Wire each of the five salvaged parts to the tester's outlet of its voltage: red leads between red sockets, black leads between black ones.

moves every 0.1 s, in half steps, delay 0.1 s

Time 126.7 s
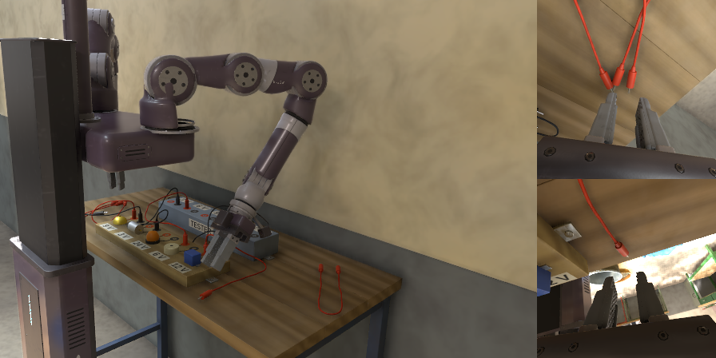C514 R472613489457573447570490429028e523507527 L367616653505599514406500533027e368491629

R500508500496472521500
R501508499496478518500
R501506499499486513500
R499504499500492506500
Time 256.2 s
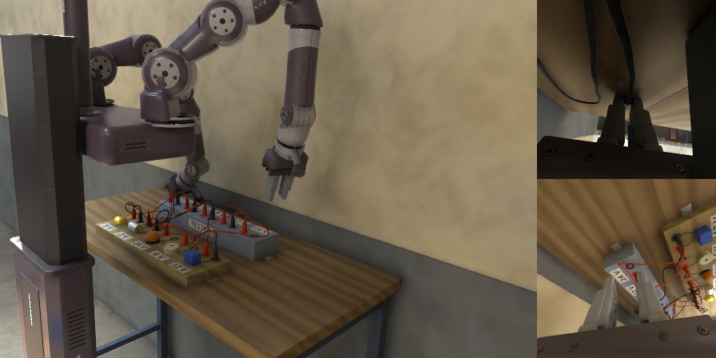C514 R508579521483593534410500455028e510457501 L413628655446571546436500423011e429522614

L497476497497500500500
L500456494486500506500
L503444489476502513500
L507434479469504514500
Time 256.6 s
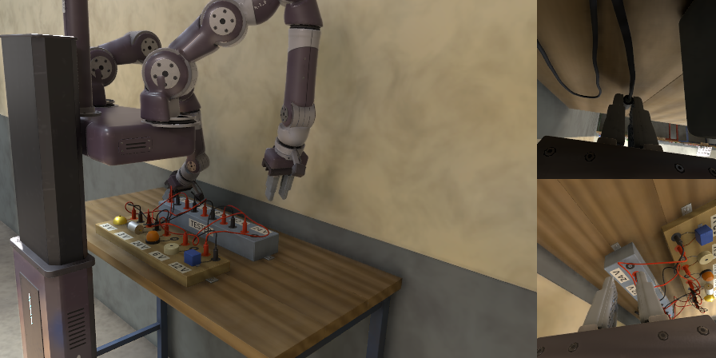C514 R508579522483593534410500455028e510457501 L414622654444572541435494424011e430513615

L516428468466504514500
L521424453465504513500
L523424441463504511500
L526428432462504510500
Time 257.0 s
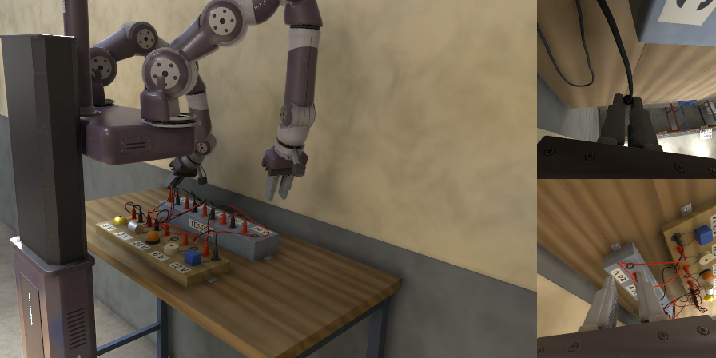C514 R508579522483593534410500455028e510457501 L418606646439575526434470431011e434497614

L530434425462504507500
L531440424462506504500
Re501500499 L531448424460506503500e525452483
Re500500503 L530460422459506501500e533458490
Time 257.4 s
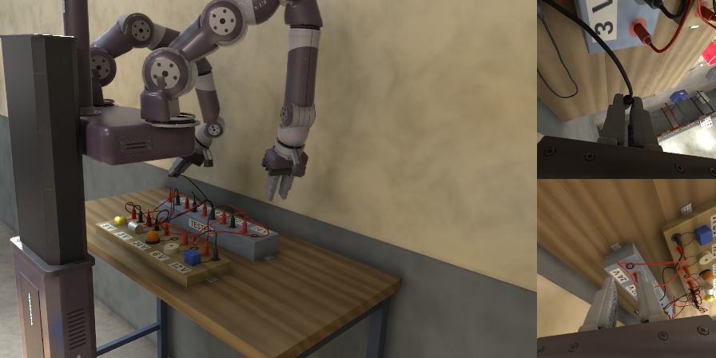C514 R508579521483593534410500455028e510457501 L423594633437577511433452444011e436487609

Re499500501 L530472422460506500500e533470490
Re499502501 L530484422462504496500e528482489
Re499500499 L531494421462504493500e527492487
Re499500499 L531500421462506493500e524498484
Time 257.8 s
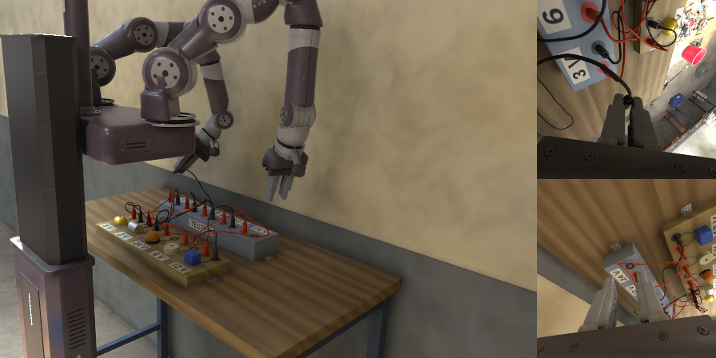C514 R508579522483593534410500455028e510457501 L431588614438577490429439465011e444480606

L530502422462506490500e520504483
Re500500500 L531504421463506486500e517504483
L531504421465506484500
L531504421465506484500
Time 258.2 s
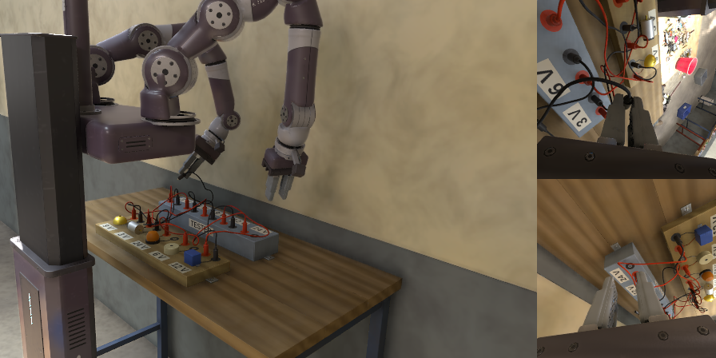C514 R508579521483593534410500455028e510457501 L438588600441577475424437483011e448480602

L531504418465506482500
L533504419468506479500
L531502421469504477500
L533502419468504476500
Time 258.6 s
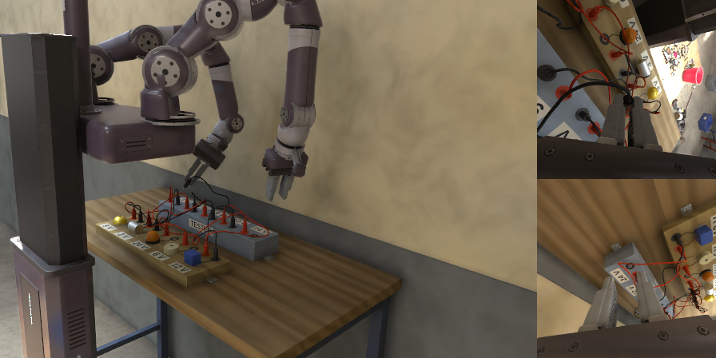C514 R508579521483593534410500455028e510457501 L445589582449576460416445502011e451481597

L533502419469506474500
L531506424473506473500
L528510429473504470500
L526518438475504469500
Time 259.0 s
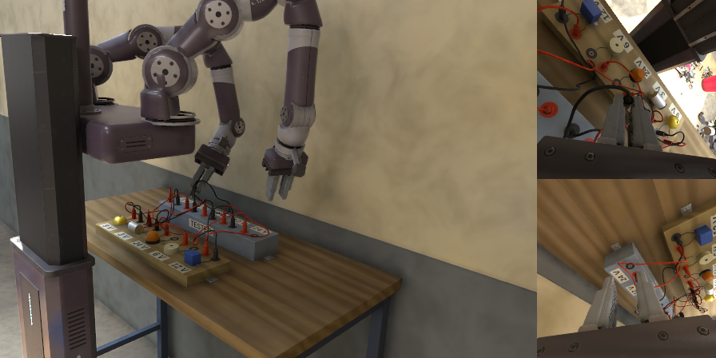C514 R508579521483593534410500455028e510457501 L452590565460574446409463516011e453483591

L523526446477504469500
L520532458480502466500
L514534466482502467500
L507530479489502477500
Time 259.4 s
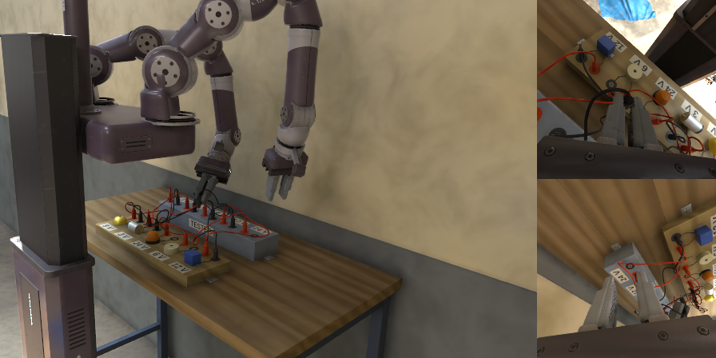C514 R508579521483593534410500455028e510457501 L458596554474571435404487524011e455488588

L504522487494500486500
L501512493
hold
hold
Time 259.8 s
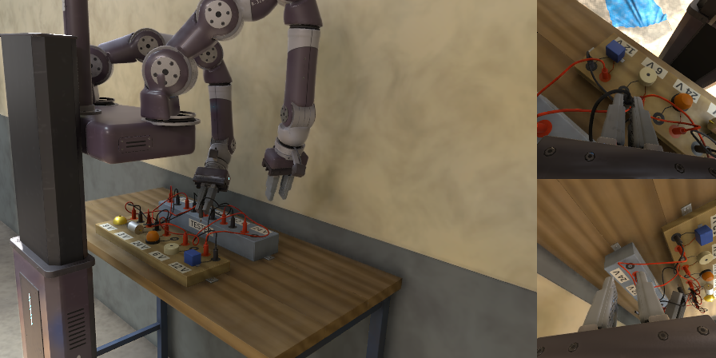C514 R508579521483593534410500455028e510457501 L459601550482570431403500525011e455493588

hold
hold
L492498477
L485498453
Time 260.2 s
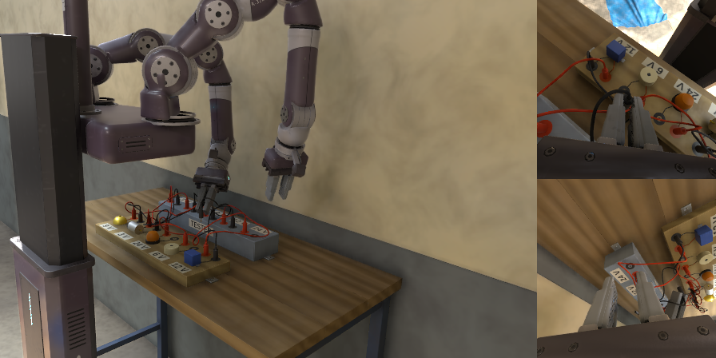C514 R508579521483593534410500455028e510457501 L459601550482570431403500525011e455493588

L483504446500502497500
L486512452
L489534469
L493554487
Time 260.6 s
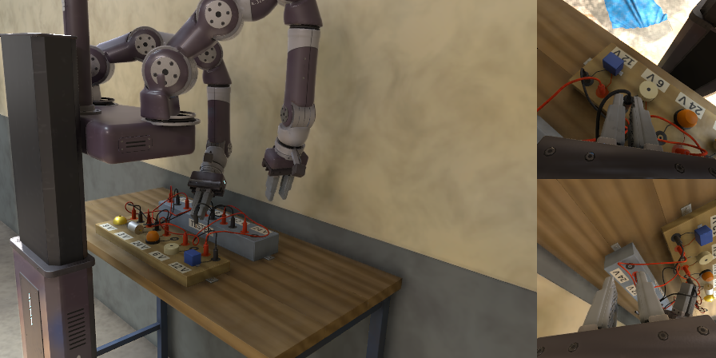C514 R508579521483593534410500455028e510457501 L457602540482570431403501526011e457493579

L497556497
L497546500
L497530500501498499500
L497518500
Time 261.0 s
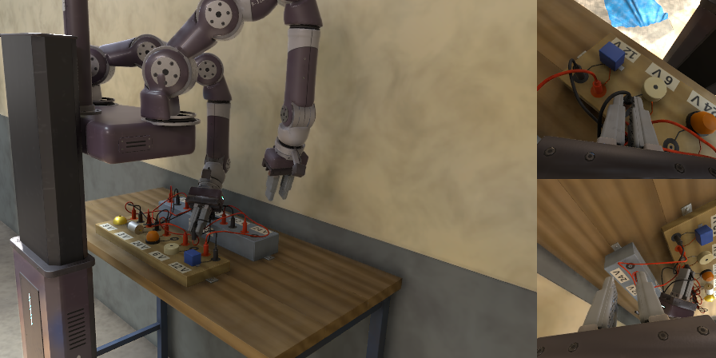C514 R508579522483593534410500455028e510457501 L456614538482570431403501526011e457505578

L497508500
hold
hold
L497506500
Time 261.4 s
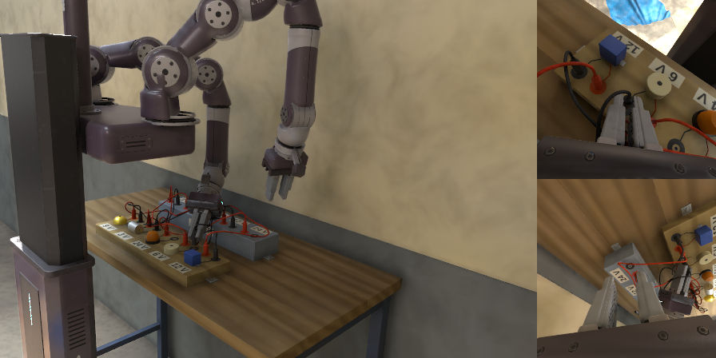C514 R508579521483593534410500456028e510457501 L456616538483570431403501525011e457507578

L497514500
L497520500
L497522500
L497518500
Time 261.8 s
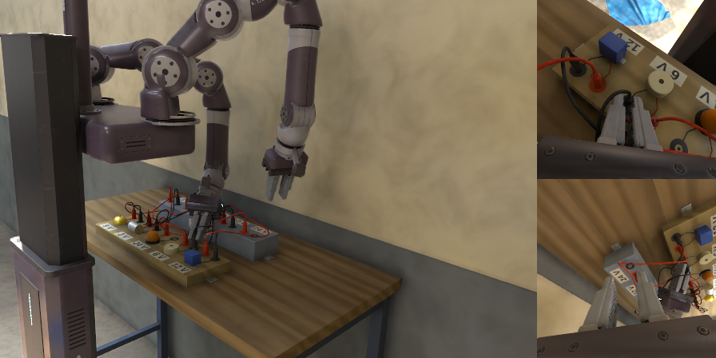C514 R508579521483593534410500455028e510457501 L456618538482570431403501525011e457510578

L497514500
hold
hold
L497508500
